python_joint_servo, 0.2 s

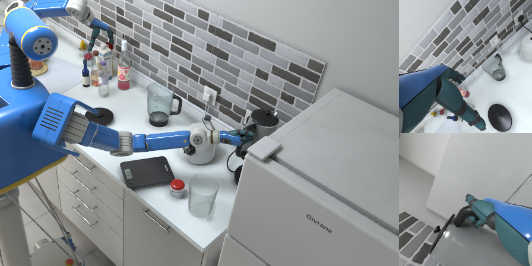R joints 48 -2 63 81 -57 -6 119, 703 -581 319, 94 -23 25, -23 -97 -4, 0, tips 54 100 78, 22 49 79, 5 50 72. L joints 93 71 -50 118 85 -97 67, 505 142 454, 0 0 -100, -100 0 0, 96, tips 15 12 123, 21 -106 124, 4 -106 125. Torso joints 738. Base. Camera -523 -1219 1292, 64 47 -60, 66 -74 12
right.servo_j([0.833, -0.036, 1.096, 1.418, -1.003, -0.105, 2.085])
right.gripper.move(0.000)
right.move_thumb(0.054, 0.100, 0.078)
right.move_index(0.022, 0.049, 0.079)
right.move_middle(0.005, 0.050, 0.072)
left.servo_j([1.628, 1.234, -0.866, 2.060, 1.475, -1.698, 1.177])
left.gripper.move(0.096)
left.move_thumb(0.015, 0.012, 0.123)
left.move_index(0.021, -0.106, 0.124)
left.move_middle(0.004, -0.106, 0.125)
torso.move(0.738)
base.move(0.000, 0.000, 0.000)

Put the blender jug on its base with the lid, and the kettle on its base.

right.servo_j([1.040, -0.086, 1.504, 1.287, -1.036, 0.198, 1.839])
right.move_index(0.022, 0.050, 0.078)
right.move_middle(0.005, 0.051, 0.070)
left.servo_j([1.624, 1.240, -0.864, 2.070, 1.476, -1.695, 1.181])
torso.move(0.740)
